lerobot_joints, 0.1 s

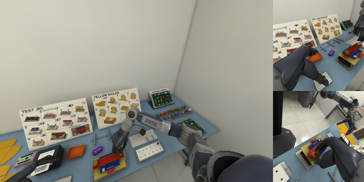R joints 34 58 -79 86 91 -82 -68, 414 -44 128, 0 0 -100, -40 92 0, 19, tips 15 30 124, 24 64 126, 6 64 125, -10 43 56, -22 42 51. L joints 100 38 -76 95 90 -77 -27, 412 303 147, 0 -56 -83, -94 29 -19, 96, tips 15 12 123, 21 -106 124, 4 -106 125, -13 -107 122, -28 -104 102. Torso joints 650. Base. Camera 118 -30 714, 80 -30 -53, -35 -94 0
{"right_j1.pos": 34.4, "right_j2.pos": 57.9, "right_j3.pos": -78.9, "right_j4.pos": 85.8, "right_j5.pos": 91.1, "right_j6.pos": -82.4, "right_j7.pos": -67.8, "right_grip.pos": 20, "right_thumb_x.pos": 14.9, "right_thumb_y.pos": 30.2, "right_thumb_z.pos": 124.1, "right_index_x.pos": 24.2, "right_index_y.pos": 64.5, "right_index_z.pos": 125.6, "right_middle_x.pos": 5.9, "right_middle_y.pos": 64.0, "right_middle_z.pos": 124.8, "right_ring_x.pos": -10.2, "right_ring_y.pos": 43.3, "right_ring_z.pos": 55.8, "right_little_x.pos": -22.2, "right_little_y.pos": 41.9, "right_little_z.pos": 50.7, "left_j1.pos": 100.0, "left_j2.pos": 38.2, "left_j3.pos": -76.4, "left_j4.pos": 94.8, "left_j5.pos": 89.5, "left_j6.pos": -77.1, "left_j7.pos": -26.9, "left_grip.pos": 100, "left_thumb_x.pos": 15.1, "left_thumb_y.pos": 12.0, "left_thumb_z.pos": 123.1, "left_index_x.pos": 21.1, "left_index_y.pos": -105.7, "left_index_z.pos": 124.2, "left_middle_x.pos": 4.0, "left_middle_y.pos": -106.2, "left_middle_z.pos": 125.3, "left_ring_x.pos": -12.5, "left_ring_y.pos": -106.9, "left_ring_z.pos": 121.5, "left_little_x.pos": -28.1, "left_little_y.pos": -104.4, "left_little_z.pos": 102.2, "t1.pos": 649.9, "forward.pos": 0.0, "left.pos": 0.0, "turn_left.pos": 0.0}

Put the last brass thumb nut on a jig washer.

{"right_j1.pos": 33.5, "right_j2.pos": 57.2, "right_j3.pos": -79.2, "right_j4.pos": 86.2, "right_j5.pos": 90.1, "right_j6.pos": -81.5, "right_j7.pos": -66.7, "right_grip.pos": 4, "right_thumb_x.pos": 16.8, "right_thumb_y.pos": 46.1, "right_thumb_z.pos": 119.1, "right_index_x.pos": 22.4, "right_index_y.pos": 54.5, "right_index_z.pos": 122.6, "right_middle_x.pos": 5.8, "right_middle_y.pos": 56.7, "right_middle_z.pos": 122.2, "right_ring_x.pos": -10.3, "right_ring_y.pos": 43.5, "right_ring_z.pos": 55.7, "right_little_x.pos": -21.5, "right_little_y.pos": 41.9, "right_little_z.pos": 51.4, "left_j1.pos": 100.1, "left_j2.pos": 38.2, "left_j3.pos": -76.5, "left_j4.pos": 94.8, "left_j5.pos": 89.5, "left_j6.pos": -77.1, "left_j7.pos": -26.9, "left_grip.pos": 100, "left_thumb_x.pos": 15.1, "left_thumb_y.pos": 12.0, "left_thumb_z.pos": 123.1, "left_index_x.pos": 21.1, "left_index_y.pos": -105.7, "left_index_z.pos": 124.2, "left_middle_x.pos": 4.0, "left_middle_y.pos": -106.2, "left_middle_z.pos": 125.3, "left_ring_x.pos": -12.5, "left_ring_y.pos": -106.9, "left_ring_z.pos": 121.5, "left_little_x.pos": -28.1, "left_little_y.pos": -104.4, "left_little_z.pos": 102.2, "t1.pos": 650.0, "forward.pos": 0.1, "left.pos": 0.1, "turn_left.pos": 0.0}
